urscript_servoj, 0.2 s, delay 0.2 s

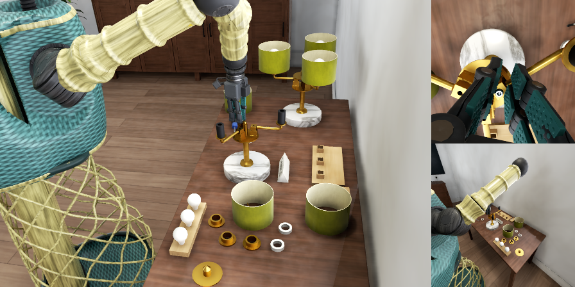R joints 128 39 33 121 -76 -51 -58, 622 -219 222, 0 0 -100, 86 50 0, 15. Torso joints 689. Base. Camera 0 -1370 937, 35 77 -53, 89 -46 -7
servoj([2.2423, 0.6841, 0.5687, 2.1134, -1.3323, -0.8898, -1.0166])
rq_move(220)
set_torso([0.689])
set_base([0.000, 0.000, 0.0000])

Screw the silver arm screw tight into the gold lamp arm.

servoj([2.2157, 0.7600, 0.6165, 2.1309, -1.3772, -0.9562, -1.8493])
set_torso([0.688])
set_base([0.000, 0.000, -0.0001])
